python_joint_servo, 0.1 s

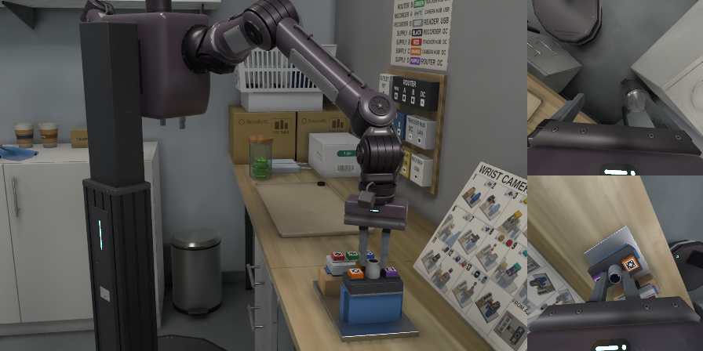R joints 59 119 -121 65 -37 35 26, -32 -754 883, 1 0 -100, -40 92 0, 26. L joints -30 116 12 108 -64 15 121, 410 421 975, 0 0 -100, 0 100 0, 110. Torso joints 768. Base. Camera -873 -1238 1284, 72 65 -24, 68 -74 0
right.servo_j([1.027, 2.076, -2.111, 1.142, -0.646, 0.617, 0.459])
right.gripper.move(0.026)
left.servo_j([-0.525, 2.019, 0.207, 1.888, -1.109, 0.257, 2.114])
left.gripper.move(0.110)
torso.move(0.768)
base.move(0.000, 0.000, 0.000)

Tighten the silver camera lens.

right.servo_j([1.139, 2.085, -2.107, 1.100, -0.784, 0.571, 0.796])
right.gripper.move(0.022)
left.servo_j([-0.523, 2.018, 0.206, 1.890, -1.110, 0.256, 2.114])
